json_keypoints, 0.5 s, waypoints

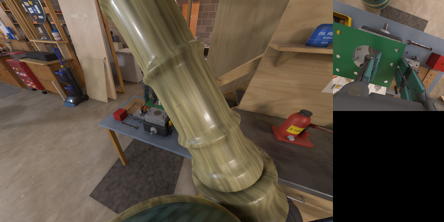R 743 -304 264, -1 0 -100, 80 60 0, 45. Base. Head -32 38. Camera 123 -46 682, 67 -42 -62, -53 -85 0
{"arm": {"points": [743.3, -304.0, 383.6, 716.6, -323.1, 263.7, 768.4, -284.6, 263.4]}, "base": [0.0, 0.0, 0.000], "head": [-0.560, 0.663]}

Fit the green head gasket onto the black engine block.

{"arm": {"points": [748.0, -301.0, 380.7, 726.0, -317.2, 260.6, 770.8, -285.1, 260.7]}, "base": [-0.1, 0.0, 0.000], "head": [-0.557, 0.662]}
